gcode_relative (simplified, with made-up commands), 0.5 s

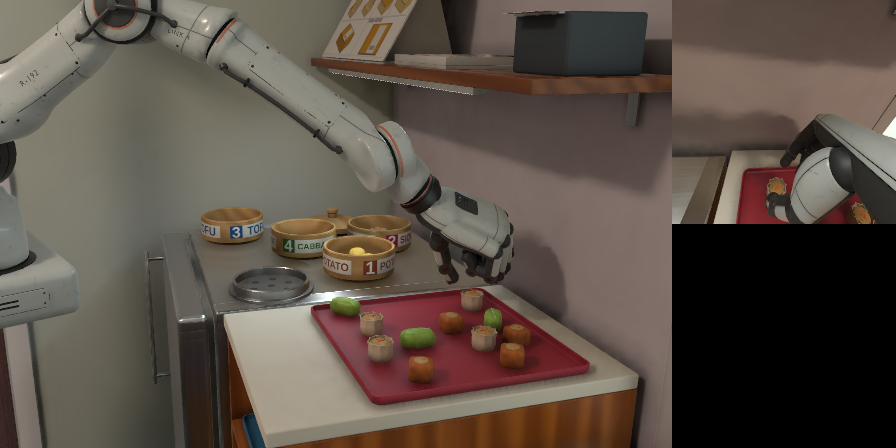R 717 -461 69, 35 27 -90, 70 -71 6, 28, tips 21 33 176, 22 101 178, 9 62 105, -14 57 93, -30 55 84. Base. Camera -116 -1175 440, 59 77 -26, 79 -61 0

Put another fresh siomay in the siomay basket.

G91 G1 X0.1 Y1.9 Z0.6 A0.0 B0.0 C0.0 S27.3
